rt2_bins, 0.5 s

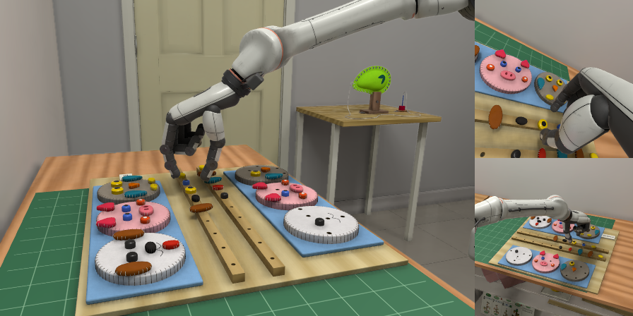R 751 -306 71, 7 -2 -100, 93 -35 7, 23, tips 21 35 177, 22 98 178, 9 62 105, -14 57 94, -30 56 85. Base. Camera 909 497 321, -30 -92 -26, -95 31 1

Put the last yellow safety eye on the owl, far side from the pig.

0 128 128 121 128 128 128 212 128 128 128 128 128 128 128 128 128 128 128 128 128 128 128 128 128 128
